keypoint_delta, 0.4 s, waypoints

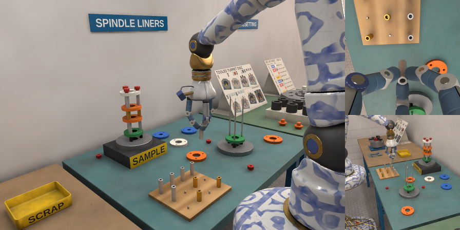R 84 278 784, 0 100 0, -22 0 98, 10, tips 0 -12 146, 11 6 146, -12 7 146. Base. Camera 1289, -1 29 96, 100 4 0

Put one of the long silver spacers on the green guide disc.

R491393587498499508504500490t500504498i495497497m505498498 B500500500
